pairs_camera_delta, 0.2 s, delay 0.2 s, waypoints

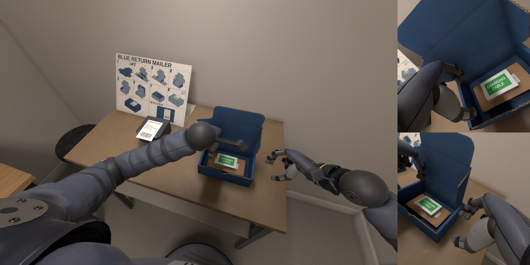R 248 123 534, -42 50 76, 3 -82 56, 40, tips 15 19 124, 24 74 125, 6 75 125, -10 40 66, -22 39 59. L 54 61 603, 2 64 77, -30 74 -61, 60, tips 15 -9 125, 24 -84 125, 6 -85 125, -10 -40 66, -21 -39 60. Base. Head 17 49. Camera 613, 0 -66 -75

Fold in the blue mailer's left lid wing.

R: position x=-30 y=+14 z=+1 rotation rx=-3.2 ry=+8.7 rz=-10.4 grip=-1 thumb thumb_x=+0 thumb_y=+0 thumb_z=+0 index index_x=-1 index_y=+1 index_z=+0 middle middle_x=+0 middle_y=+0 middle_z=+0 ring ring_x=+0 ring_y=+0 ring_z=+0 little little_x=+0 little_y=+0 little_z=+0 | L: position x=-70 y=-22 z=+6 rotation rx=-3.4 ry=+13.4 rz=-3.3 grip=-1 thumb thumb_x=+0 thumb_y=+0 thumb_z=+0 index index_x=+0 index_y=+1 index_z=+0 middle middle_x=+0 middle_y=+0 middle_z=+0 ring ring_x=+0 ring_y=+0 ring_z=-1 little little_x=+0 little_y=+0 little_z=-1 | base forward=+0 left=+0 turn_left=+0.0 | head pan=-0.6 tilt=-0.3
